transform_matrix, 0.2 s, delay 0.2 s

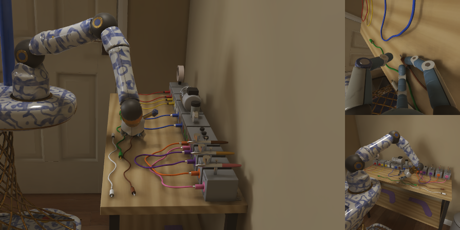R 476 -94 24, 7 77 -64, -9 -63 -77, 24, tips 0 -32 146, 12 7 147, -12 6 146. Base. Camera 421 -1585 660, 13 93 -35, 99 -11 6
matrix: 0.993 -0.088 0.073 0.476 -0.113 -0.632 0.766 -0.094 -0.021 -0.770 -0.638 0.024; gripper: 0.024; thumb: 0.000 -0.032 0.146; index: 0.012 0.007 0.147; middle: -0.012 0.006 0.146
base: 0.000 0.000 0.000

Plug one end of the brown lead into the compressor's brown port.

matrix: 0.987 -0.116 0.106 0.483 -0.156 -0.629 0.762 -0.106 -0.022 -0.769 -0.639 0.025; gripper: 0.023; index: 0.012 0.007 0.146; middle: -0.010 0.009 0.148
